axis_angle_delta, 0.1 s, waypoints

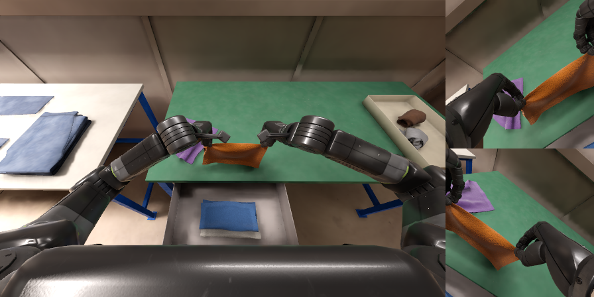R 399 -151 972, 5 13 -99, 99 11 7, 0, tips 16 43 122, 16 59 125, 4 57 125, -12 52 122, -27 54 110. L 400 49 970, 5 -12 -99, -99 13 -7, 0, tips 18 -44 122, 16 -59 126, 4 -57 125, -13 -51 122, -28 -53 109. Base. Head 0 54. Camera 71 -1 1414, 57 0 -82, 0 -100 0

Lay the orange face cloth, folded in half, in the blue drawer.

right position: -1.8 1.6 0.1; rotation: -0.02 0.37 0.93 0.4; gripper: 0.1; thumb: 0.3 2.5 -1.4; index: 0.3 -2.1 -0.8; middle: 0.0 -0.9 -0.4; ring: 0.0 0.1 0.0; little: 0.0 0.1 0.0
left position: -1.8 1.7 -0.1; rotation: 0.20 0.34 0.92 0.4; thumb: 0.2 -2.6 -1.4; index: 0.4 2.0 -0.8; middle: 0.0 1.0 -0.5; ring: 0.0 -0.1 0.0; little: 0.0 -0.1 0.0
base: -0.1 0.0 0.0
head: 0.2 0.0
